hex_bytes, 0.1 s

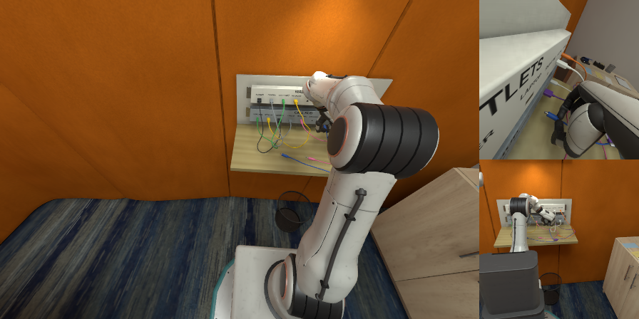R 421 497 624, 3 98 20, 99 0 -14, 0, tips 24 56 155, 26 79 156, 9 63 90, -14 61 80, -31 59 73. Base. Camera 1418, 0 74 67, 100 0 0

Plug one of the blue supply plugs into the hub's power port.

83A7FD80A7FF804810FFF80280D7FA8047F4802800800800800800800800800800800800800
